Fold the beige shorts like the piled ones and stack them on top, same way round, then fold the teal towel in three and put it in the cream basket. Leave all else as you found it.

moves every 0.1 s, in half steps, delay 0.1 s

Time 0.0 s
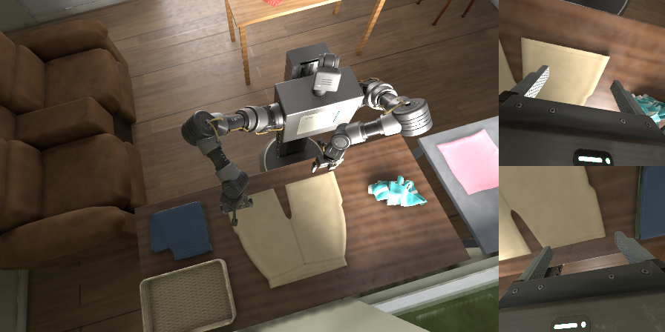C569 R470787304500600500403500476110e445691357 L576799357500600500597500524110e627691361

hold
B500500503
B500500513
B500500526
R504500500 B500500538
L504500500 B500500549
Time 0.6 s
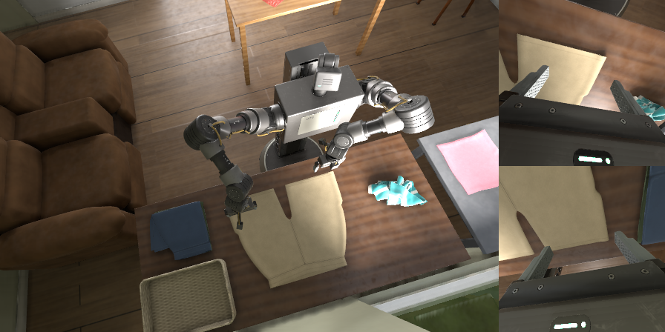C569 R477788300500600500404500471110e448691352 L580799358500600500596500529110e629691363

R504498500 B500500558
R503498499 B500500567
B500500573
B500500576
L501500503 B500500578
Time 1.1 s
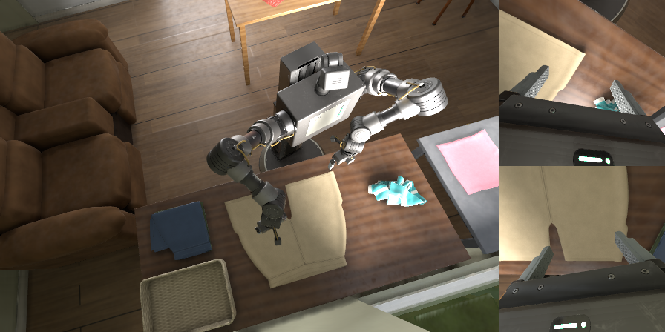C569 R512787283500600500414500449110e469691329 L598799364500600500586500551110e643691380

B500500576
B500500574
B500500570
B500500563
B500500554
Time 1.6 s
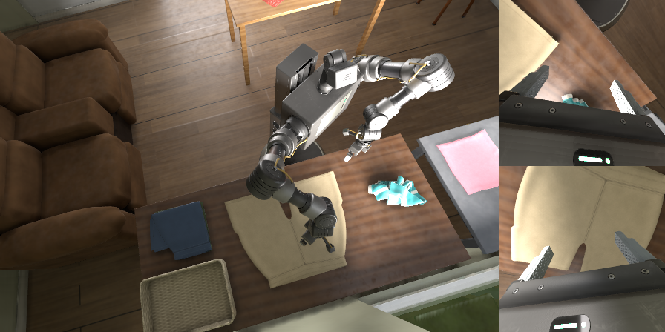C569 R558787276500600500433500426110e508691306 L616799379500600500568500574110e656691410

B500500543
B500500531
R496500500 B500500518
L499500497 B502500507
R496500498 B512500500
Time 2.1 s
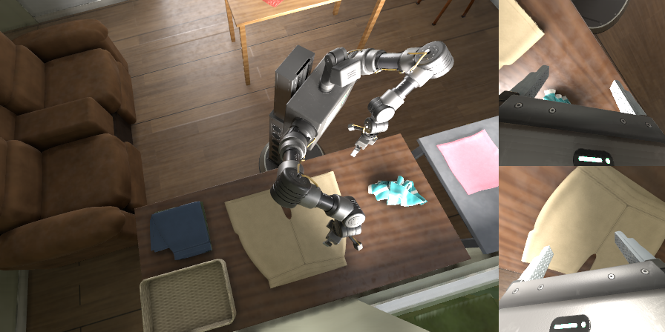C569 R574787277500600500440500420110e521691301 L622799385500600500560500580110e658691420

L499500497 B528500499
B541500499
B544500500
R505504498 B538500500
B524500500
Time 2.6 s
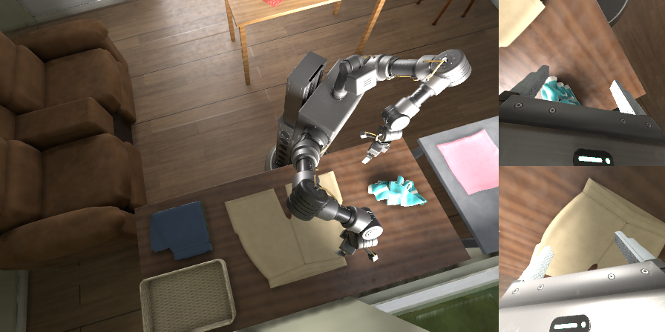C569 R590788264499600500440500420110e536691290 L638799372500600501560500580110e673691408

B508500498
B501500492
B499500482
B500500472
R502504494 B500500463
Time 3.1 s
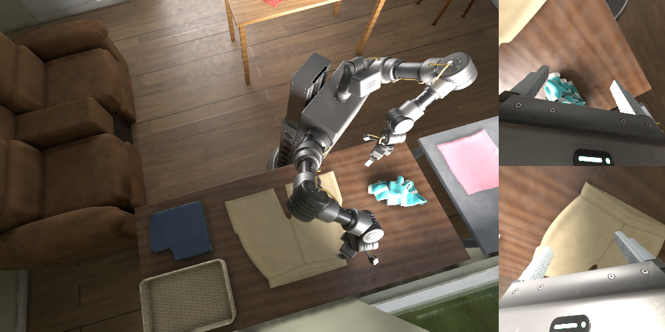C569 R583787264500600500437500423110e531691291 L636799369500600500564500577110e674691402

B500500455
R495498502 B500500446
B500500439
R497500501 L498500499 B500500433
B500500428
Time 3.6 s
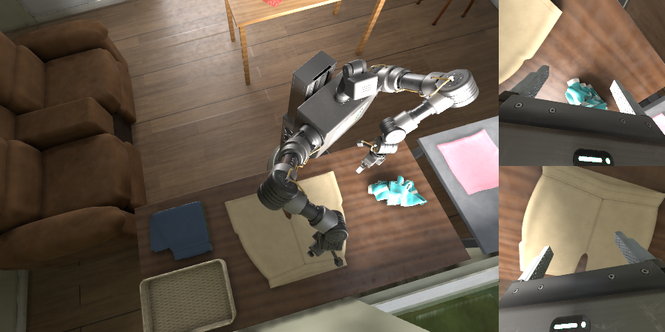C569 R554787265500600500424500435110e511691299 L626799359500600500576500564110e670691388

B500500424
B500500421
B500500418
R499498502 B500500418
B500500418
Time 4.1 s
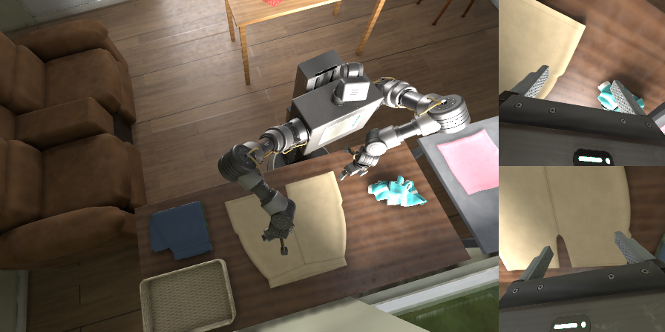C569 R505787281500600500407500463110e473691330 L603799347500600500593500537110e652691358

B500500422
B500500423
B500500428
B500500434
B500500440
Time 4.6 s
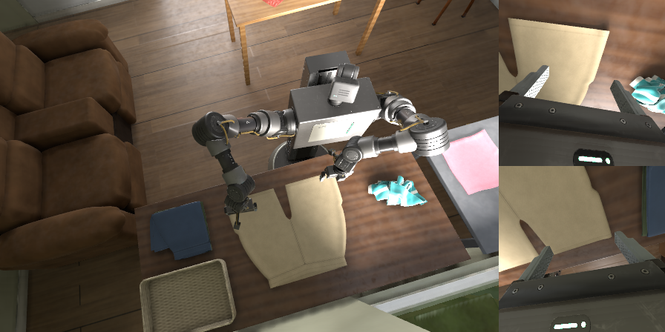C569 R472787303500600500401500488110e455691356 L583799343500600500599500512110e636691342

B500500448
R503500499 B500500456
B500500465
B500500474
R503498499 L503500499 B500500483
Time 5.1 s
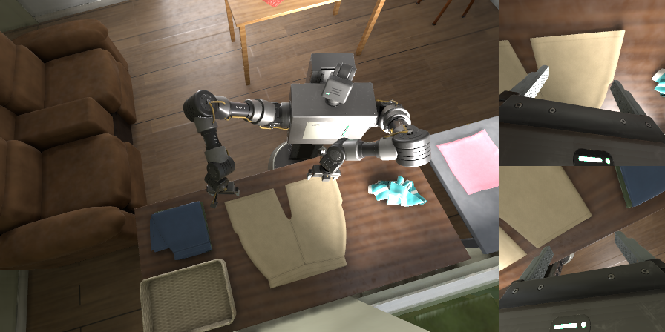C569 R453788324500600500400500505110e444691381 L569799343500600500600500494110e619691332

R503498497 L504500500
hold
hold
hold
hold
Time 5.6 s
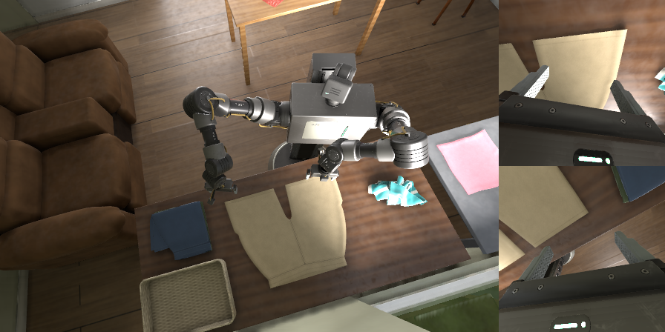C569 R452787325500600500400500507110e444691383 L569799343500600500600500493110e618691331

hold
L502502490500492500500
L506502479497482501496
L510504465497470501500
L511506457497464501493
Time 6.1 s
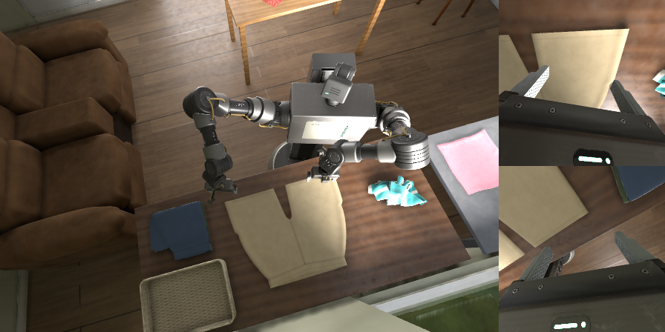C569 R452787325500600500400500507110e444691383 L569799340500600499600500502110e619692331

L511508453497460501500
L511506453497460501497
L511506453496460500500
L512508453495460502497
L512508453495460502500
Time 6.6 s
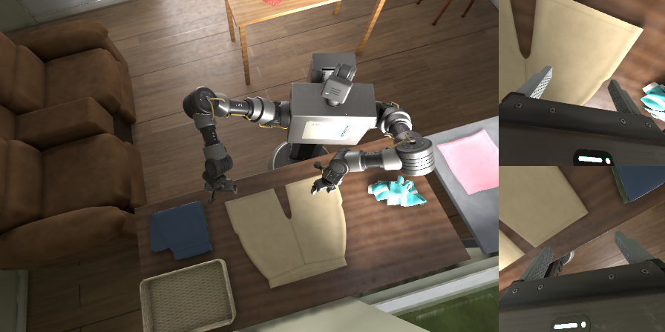C569 R452787325500600500400500507110e444691383 L572801327500600496592502540097e624696326

L512508453497460501500e512508492
L511508453497460501500
L511508453497460501495
L512508453496460500500
L514510454496460500497
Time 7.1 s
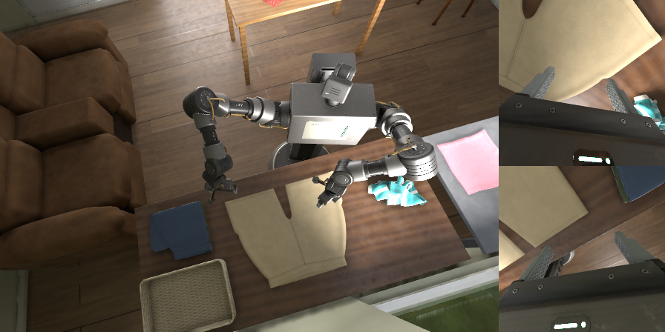C569 R452787325500600500400500507110e444691383 L575803314501600494571504570092e627699323

L512508453495460502500
L512508455497460503496
L512510453497460503500
L512510453495460502497
L511510451494460504500
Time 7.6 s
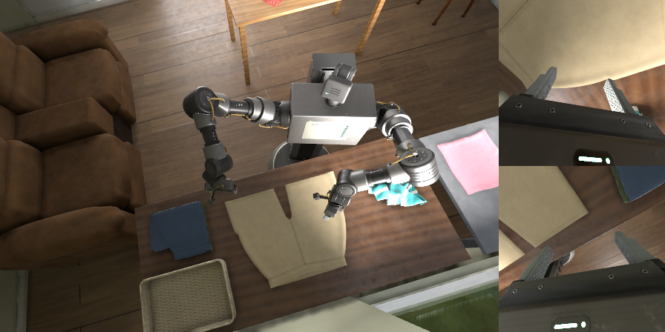C569 R452787325500600500400500507110e444691383 L578806302502600491541507591082e629704320

L511510451494460504496
L511512451496462505500
L511512451496462505497
L514512450494460504500
L514512450494460504496
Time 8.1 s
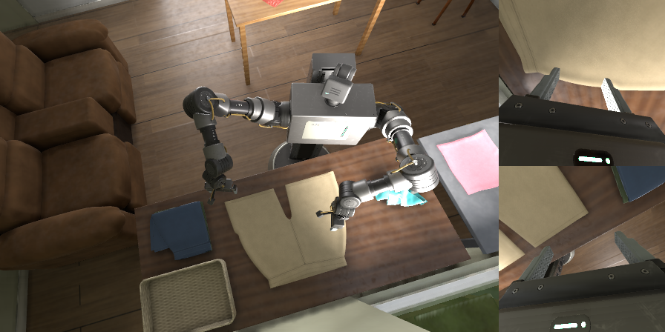C569 R452787325500600500400500507110e444691383 L581809290501599488510512599075e631708317

L513512451494460504500
L511512451495460507497e499518491
L511512453495460507500e499518491
L512512455494462504496
L511514457494462504500
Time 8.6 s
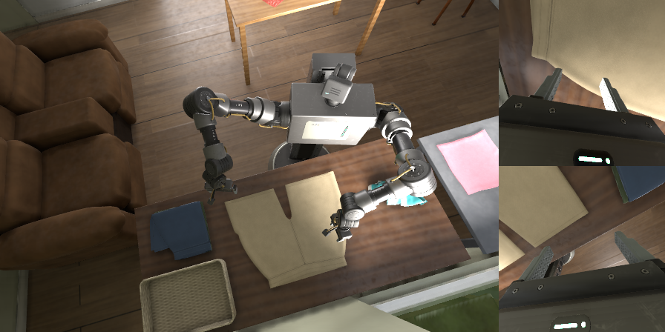C569 R452787325500600500400500507110e444691383 L585812277503599484471516594064e632715313

L511514457494460504496
L510512459496460505500
L511512461496460505500
L510512465495462507500
L510512465495460507495
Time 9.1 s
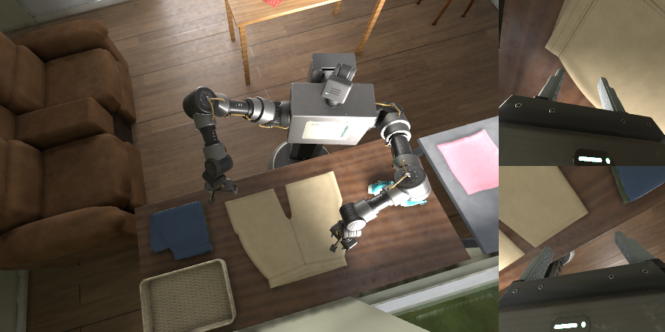C569 R452787325500600500400500507110e444691383 L587815267504598482441517579060e631720311

L509512467494460509500
L507512466494460509500
L506512468495462507500
L508512471495462507495
L508512471494462509500
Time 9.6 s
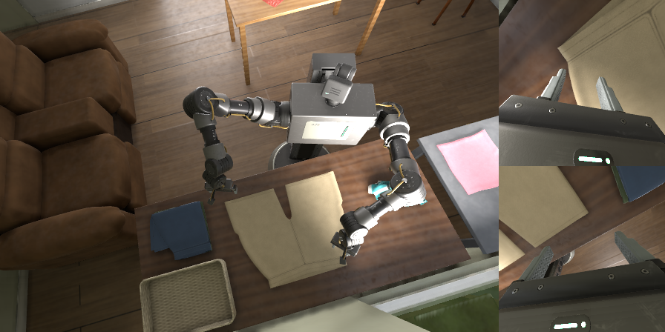C569 R452787325500600500400500507110e444691383 L589819258505598479415514550050e630728309

L508514471494460509500
L507514473497460507500
L506514474497462507495
L505512476494462509500
L505512478495464507500
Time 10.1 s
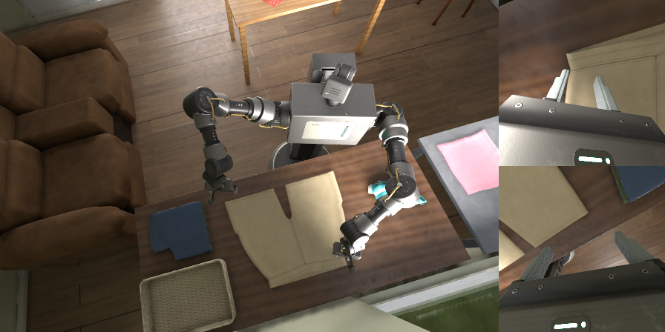C569 R452787325500600500400500507110e444691383 L591822251505597478402509520045e628734308

L505508483495470507500
L503506488498480506500
L502502494499488502500
hold
hold
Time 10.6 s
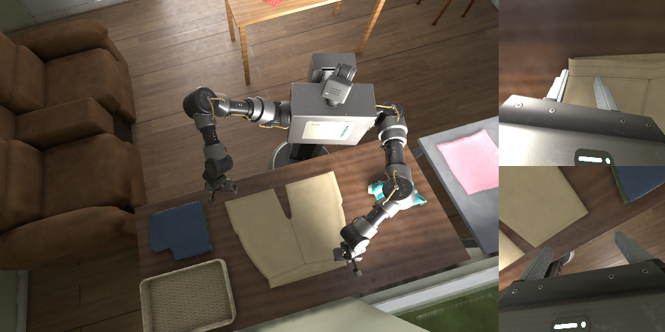C569 R452787325500600500400500507110e444691383 L591824248506597477400506500045e627738307

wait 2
R499500502
R494502504499500497500
R490502509498500495500 L500500500
R487504512496502494500
R484506513494502493500
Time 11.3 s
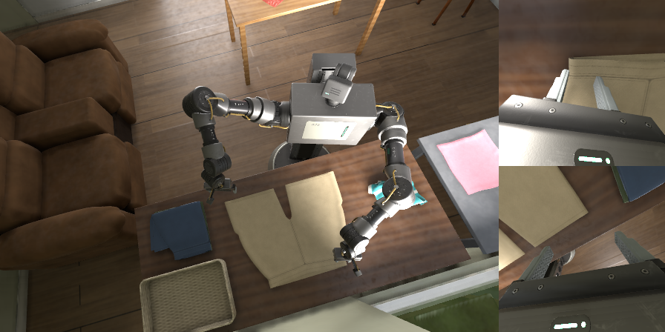C569 R451788326502600499400502507110e442692384 L591824248506597477400506500045e627738307

R482510517495500491500
R482514518494500489500
R481520520493500486500
R485526522491498485500
R489530521490498483500
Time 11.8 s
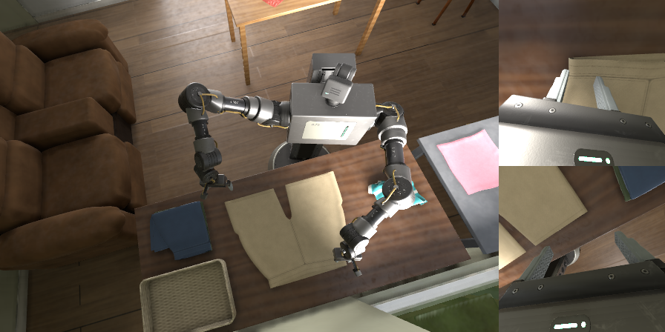C569 R446791330511599494401511507110e434699394 L591824248506597477400506500045e627738307

R496536520490496481500e454570548
R504544517489494478500
R513550512487492478500
R525554508486488477500e461598534
R540558501485484474500e464608526
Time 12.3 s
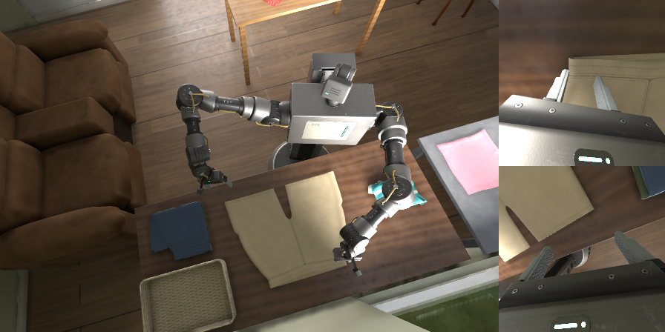C569 R446801335529595485404529501110e423717406 L591824248506597477400506500045e627738307

R554560494483482474500e470618516
R571560485481478473500e480622501
R587556477481472473500e485624483
R603550470479470472500e494624472
R618540464476466473500e504624454
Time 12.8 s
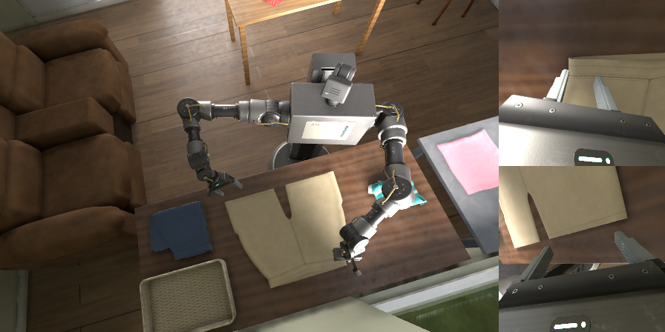C569 R464817331556580479418551474110e416754407 L591824248506597477400506500045e627738307

R635530460474460474500e515620437
R646518458471456475500e525606417
R660508461470454477500e536600405
R669494465468450478500e548588392
R673480473464448481500e559572381
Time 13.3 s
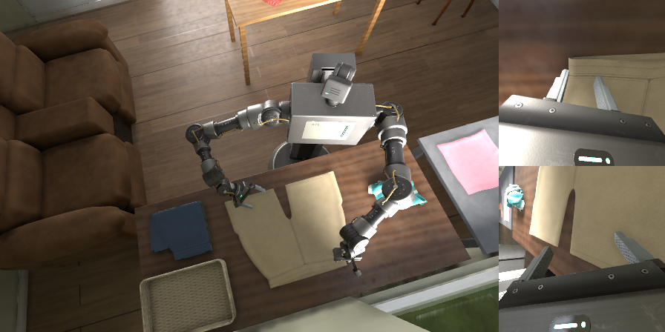C569 R497823322577562486444555438110e421777390 L591824248506597477400506500045e627738307

R676470481462444482500e572554370
R673462494462442487500e579532368
R669458508459440490500e590512364
R663456523457438494500e599494367
R654456536457438495500e606476372
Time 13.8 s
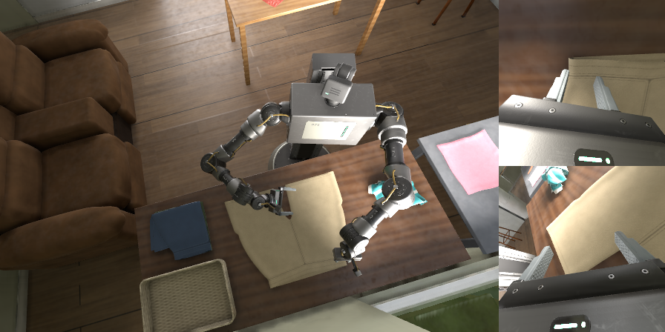C569 R542816318586550510492533406110e440789357 L591824248506597477400506500045e627738307

R641460546458438498500e610460383
R626468555456438502500e615444391
R609476561455440504500e618434405
R594484566457440506500e619424419
R577492566458440509500e620414432
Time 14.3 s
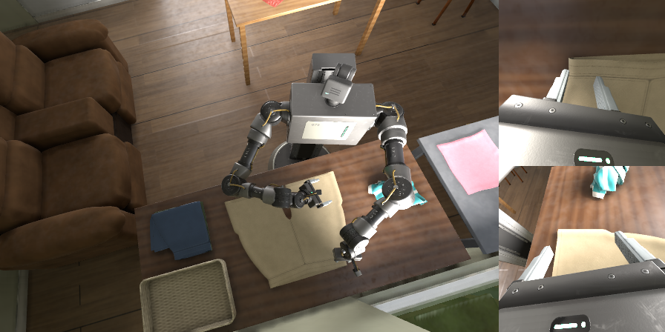C569 R580806332571561537551492414110e475774323 L591824248506597477400506500045e627738307

R565502563457442511500e621408446
R550510559458444513500e619414462
R537516554462446515500e616414476
R522520546464450515500e607416487
R514524536465454516500e602420498
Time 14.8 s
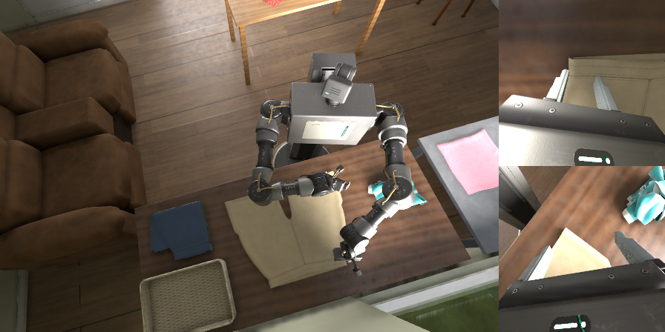C569 R593808346545580541585476453110e500756314 L591824248506597477400506500045e627738307

R506526528467456517500e594426503
R500526522472460517500e586434511
R494526515474464517500e579438517
R490524509474466517500e574448519
R490520504477470514500e565454522
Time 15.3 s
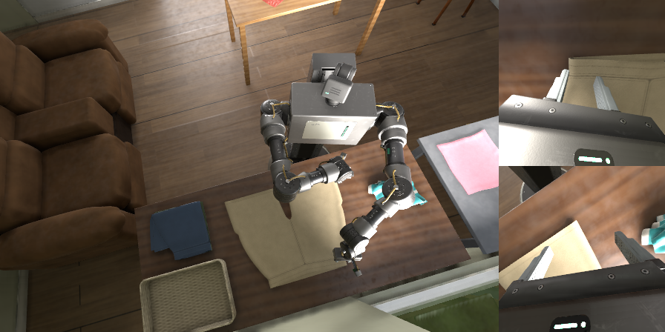C569 R594815353518594528598483495110e524738316 L591824248506597477400506500045e627738307

R488518502481474514500e556462521
R487516499484480513500e549466522
R490512498487484510500e538476518
R491510496490486509500e529482514
R493506497493490506500e521488511
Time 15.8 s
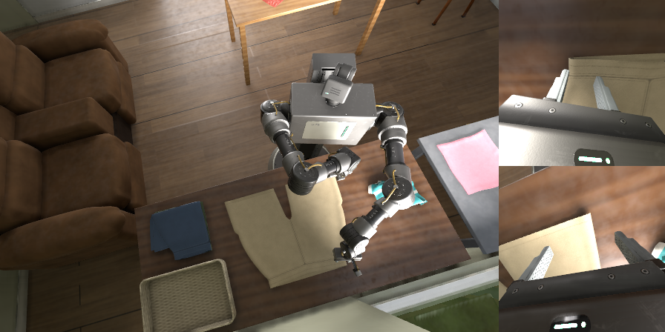C569 R591820354501599513598497519110e539727321 L591824248506597477400506500045e627738307

R496504498494494504500e514490508
hold
hold
hold
hold
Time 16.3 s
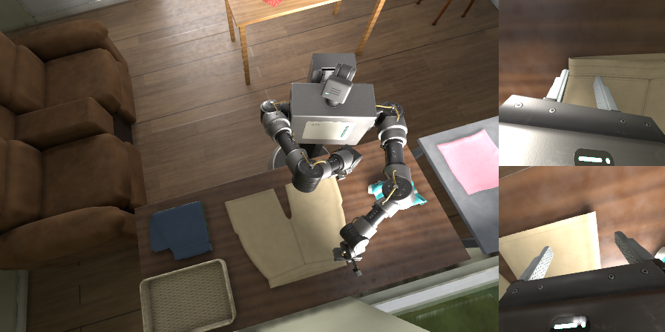C569 R591821353498599510597500523110e541726323 L591824248506597477400506500045e627738307

R501500503500500500493 L503500499500498500500
R502502505500500500479 L503502499501494503500
R506508507 L504504500505490504500
R507512509500500500479 L505508498507486505500
R507518509 L505514498505484504500
R505522509500500500486 L505516498505484504500
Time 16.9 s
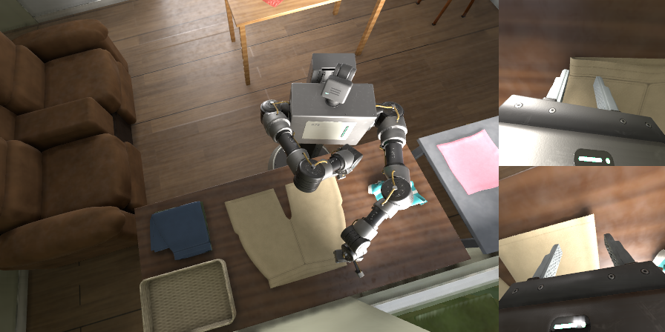C569 R592822355498599510597500523075e543727323 L592825247505598481400503492045e626740307

R506526507 L503518499507486505500
R504526506500500500486 L503522499507486505500
R502530505 L503526499507484505500
R500532504500500500497 L501524498505486504500
R500536504 L500530500504490502500
